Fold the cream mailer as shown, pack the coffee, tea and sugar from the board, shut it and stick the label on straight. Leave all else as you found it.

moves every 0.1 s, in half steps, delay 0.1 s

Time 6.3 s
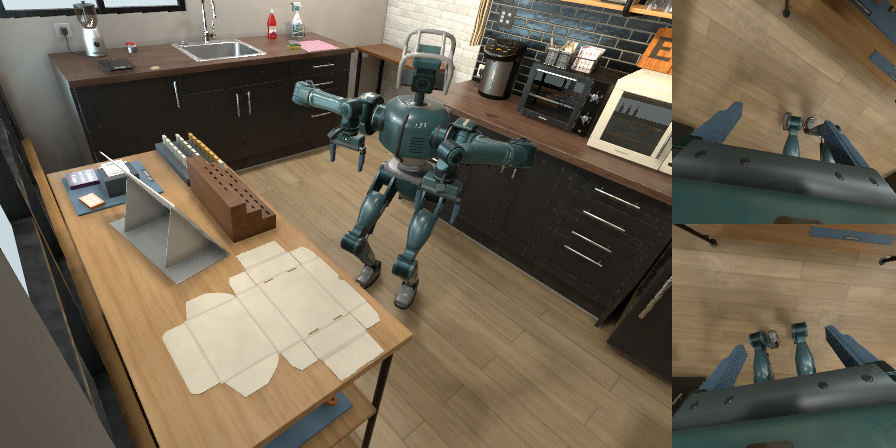C537 R526680581500600499417500556110e483636641 L596680509500600500416500555110e663638539

hold
R500496500 L500496500
R500484500e500484500 L500484500e500484500
R500468500e500466500 L500468500e500466500
R500456500e500456500 L500454500e500456500
R500448500e501454499 L500448500e499454501
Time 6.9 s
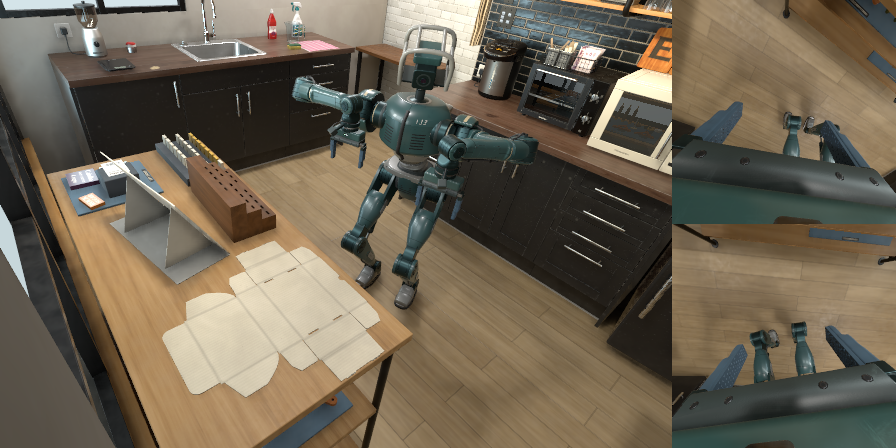C537 R526674581500600499417500556110e483632641 L596675509500600500416500555110e663634540

R500450500e501456499 L500450500e499456501
R500458500e500458500 L500458500e500460500
R500460500e500458500 L500460500e500460500
R500460500e500460500 L500462500e500460500
R500460500e500460500 L500460500e500460500
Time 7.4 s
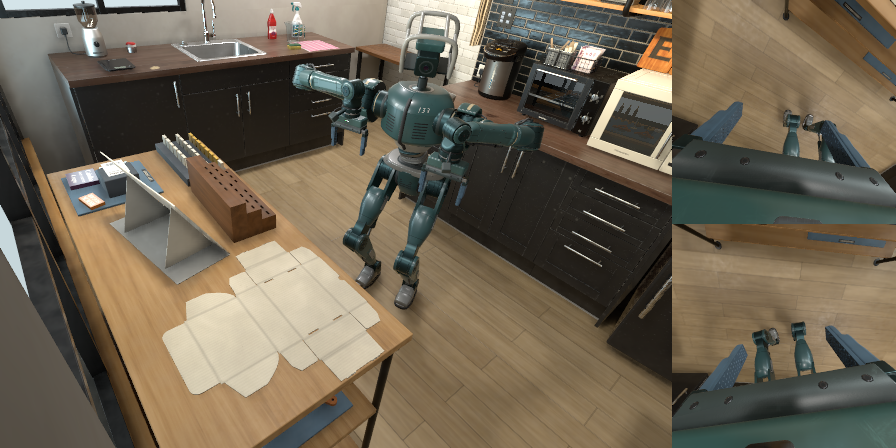C537 R526662581500600499417500556110e483620641 L596662509500600500416500555110e663622540

R500460500e500460500 L500460500e500460500
R500468500e499464501 L500468500e501462499
R500482500e497474500 L500482500e501472499
hold
hold
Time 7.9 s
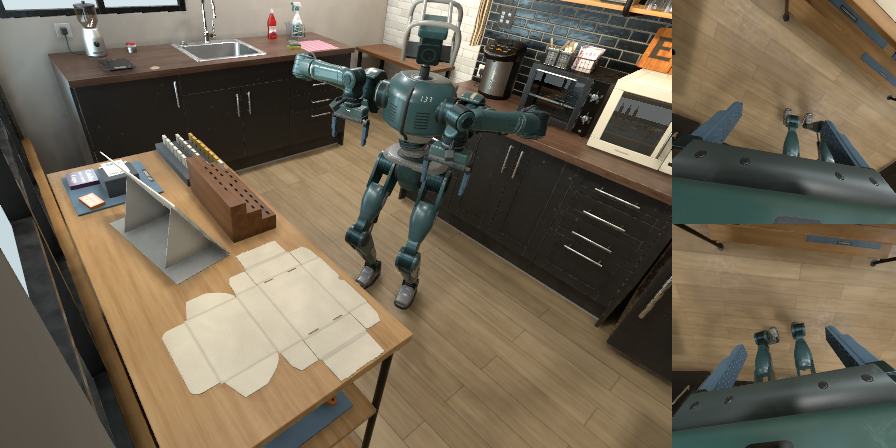C537 R526654581500600499417500556110e483610641 L596654509500600500416500555110e663612539

hold
hold
hold
B501501500
B503503499
B506506497
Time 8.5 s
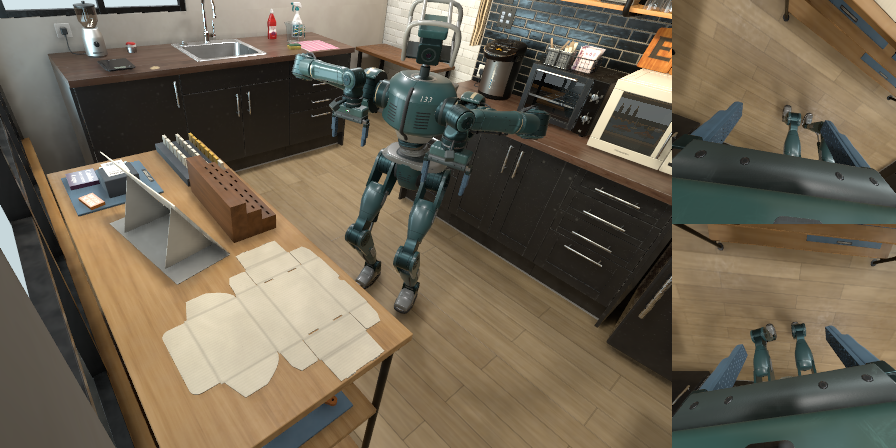C537 R526654580500600499417500556110e483610641 L596654509500600500416500555110e663612539

B509509496
B512512494
B515516493
B518519492
B521521491
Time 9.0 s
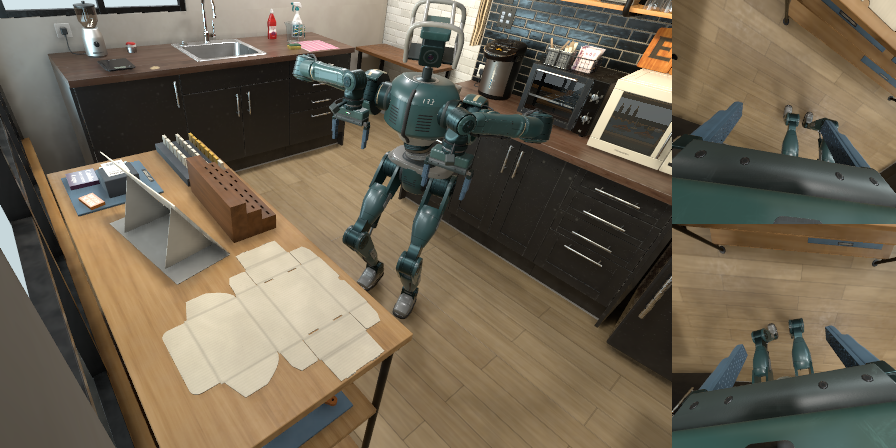C537 R527654574500600499418500557110e484610635 L595654501500600499417500556110e663612531

B524523489
B526526488
B528528488
B530531487
B532533485
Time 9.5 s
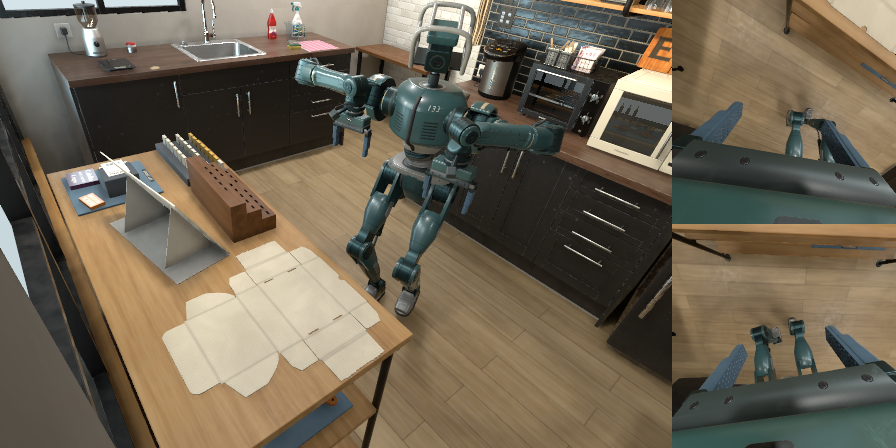C537 R527654559500600499420500560110e487610622 L593654483500600499420500560110e661612510

B533533485
B536535484
B536536484
B537538483
B538538483
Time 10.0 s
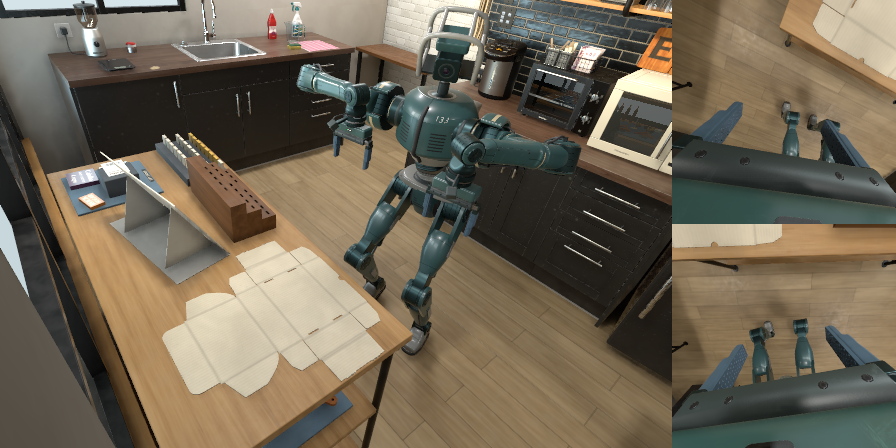C537 R527654537500600499424500565110e491610602 L587654458500600499423500564110e658612480

B539538483
B538538483
B538538483
B538538483
B537537483
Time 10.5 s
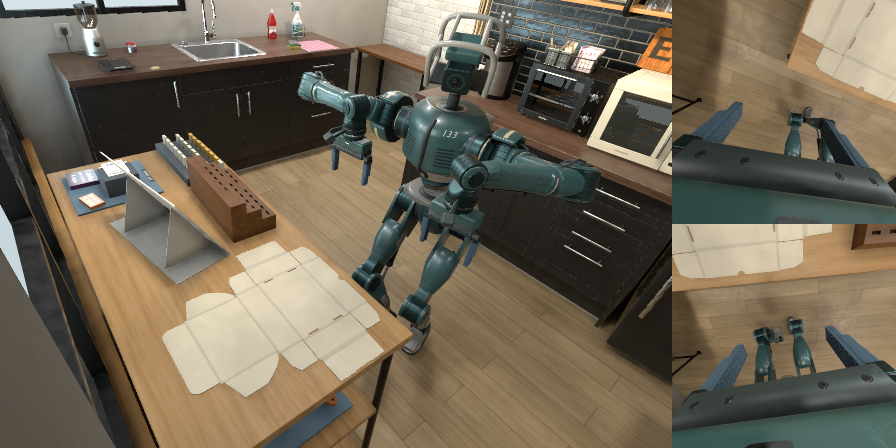C537 R525654513499600499429500570110e493610581 L580654430500600499428500569110e652612448

B537536484
B536536484
B533533485
B531532486
B530530487
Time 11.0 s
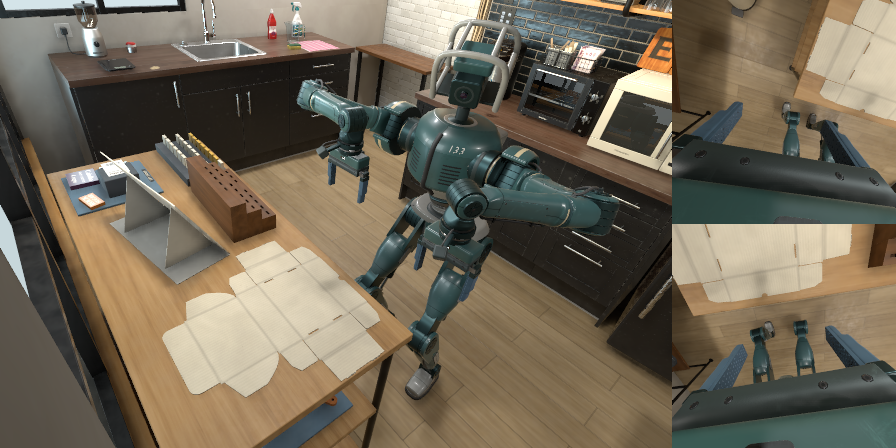C537 R521654491499600500433500574110e494610560 L572654404500600500432500574110e644612418

B528528487
B526526488
B523523490
B520521491
B518518492
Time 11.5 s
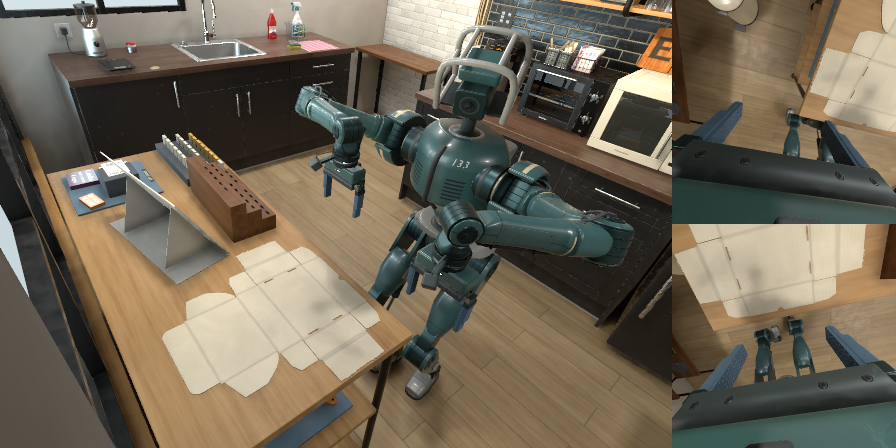C537 R518654474499600500436500577110e494610544 L564654385500600500436500577110e637612395

B515515493
B512512495
B508509496
B505505497
B502502499
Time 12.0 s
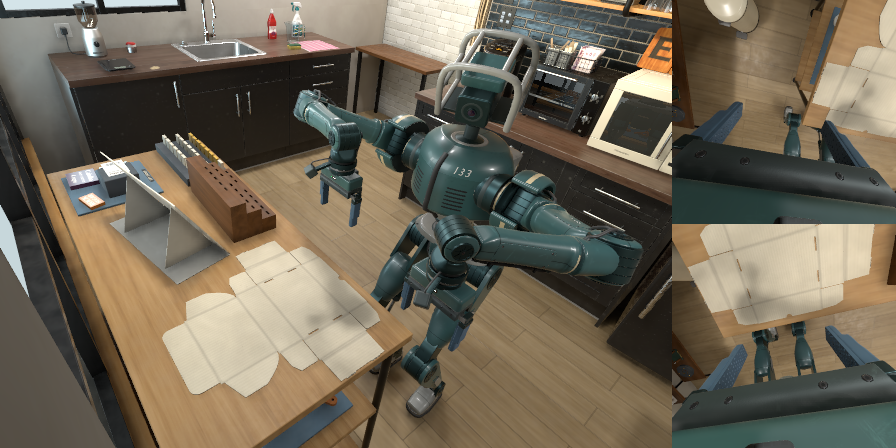C537 R516654465499600500438500579110e493610536 L560654375500600500438500578110e633612384

hold
hold
hold
hold
hold
R504500499499502496500
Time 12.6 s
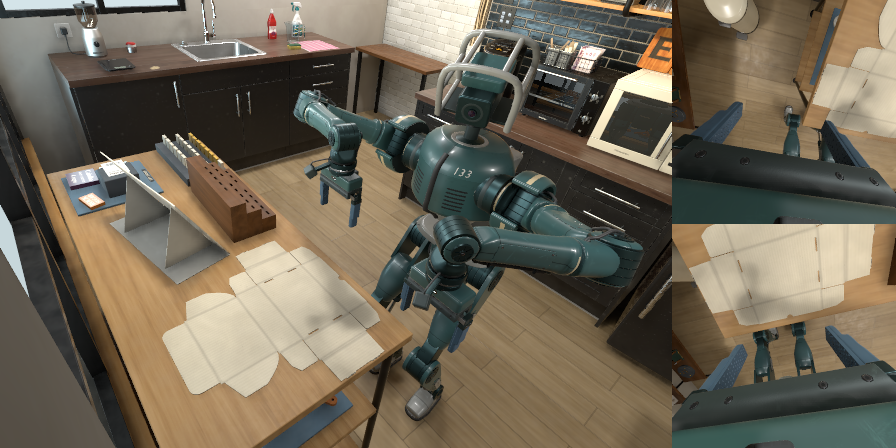C537 R516654465499600500438500579110e493610536 L560654375500600500438500578110e633612383

R514502495498504491500
R525502492492506485500
R536500489490510477500e495510510
R546498486489514470500e495510512
R556494482488518462500e494514511
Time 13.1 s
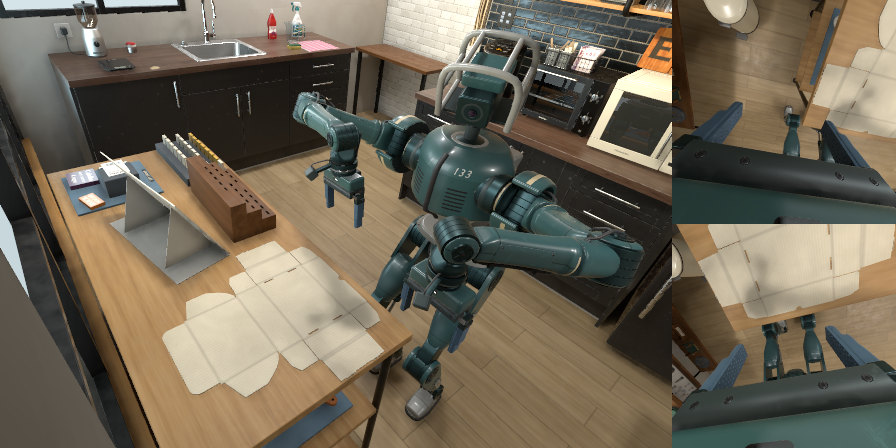C537 R521654463511599494443511582110e493612537 L560654375500600500438500578110e633612383

R562484480487522455500e492520515
R568472477486526448500e492522518
R571460475489532440500e492524521
R568444472491536433500e491526524
R561428470495540425500e490536525
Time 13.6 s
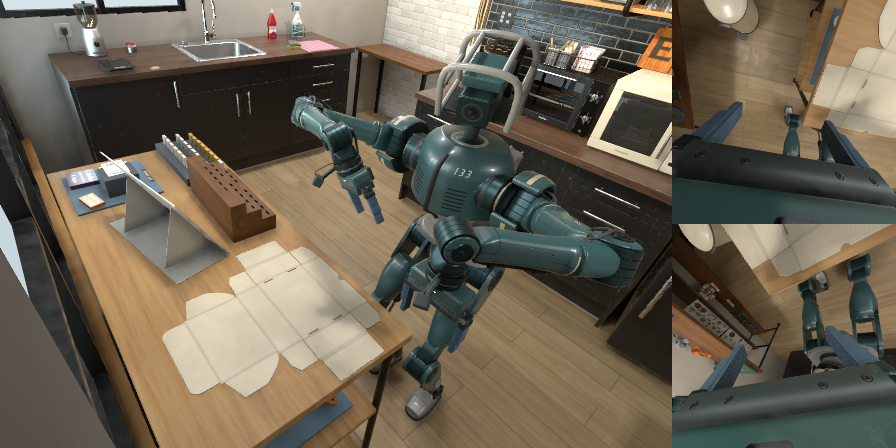C537 R539648457549584476475540588110e491617541 L560654375500600500438500578110e633612383

R550410469498544416500e491536526
R530398468502546412500e494532529
R506386468508546407500e495532531
R478382466515548399500e495540534
R450386467521548394500e496542535
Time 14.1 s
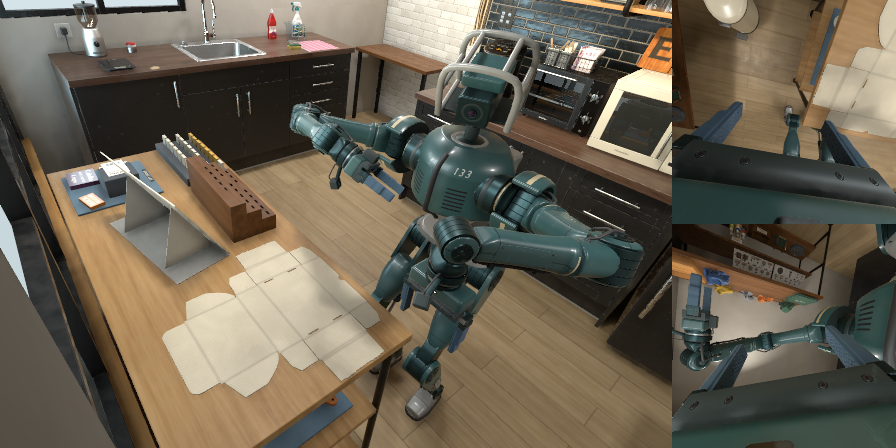C537 R549623449580531448543531585110e489625548 L560654375500600500438500578110e633612383

R421400471525546390500e499538538
R394418474528546384500e502536541
R371442478531544384500
R356470486532542386500
R345500493532542386500
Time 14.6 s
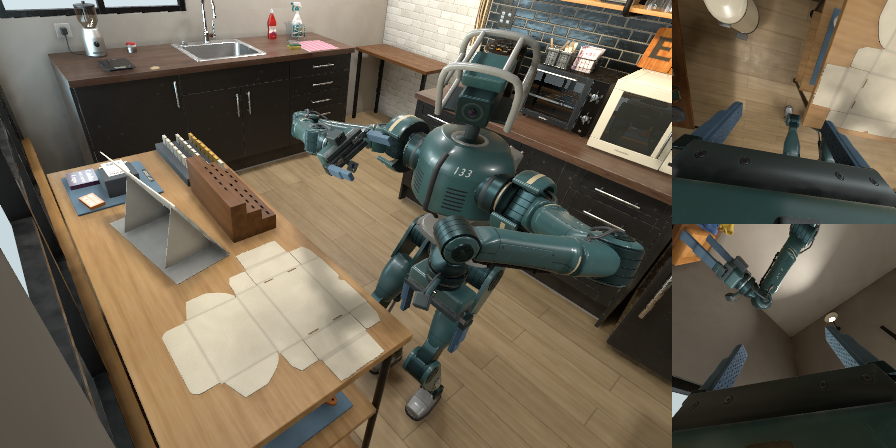C537 R526599441549475416566447554110e489634559 L560654375500600500438500578110e633612383

R348528504531540390500
R352552514532540391500e509522537
R367572527532540397500e509520532
R384590538530540404500e511516536
R404604548530540407500e511512530
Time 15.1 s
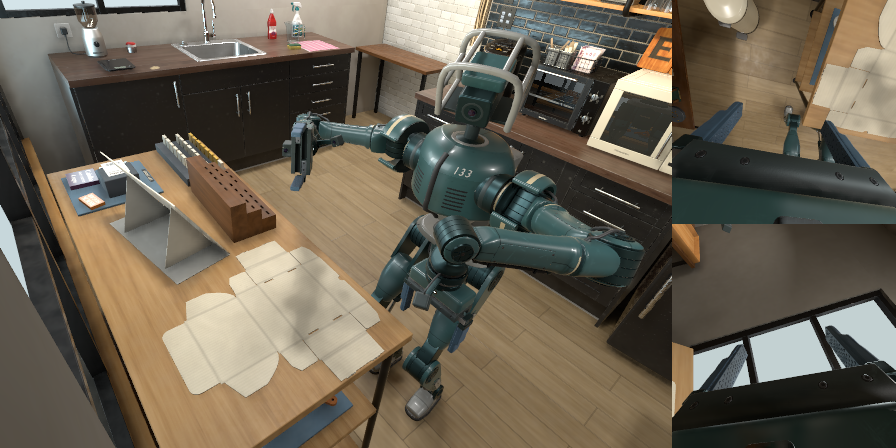C537 R486608444486485402491402516110e491640569 L560654375500600500438500578110e633612383

R426608558531538411500e511508528
R451612565531536417500e511508525
R472608568530534422500e511504528
R490600570530532428500e510504523
R504590571529528437500e510506520
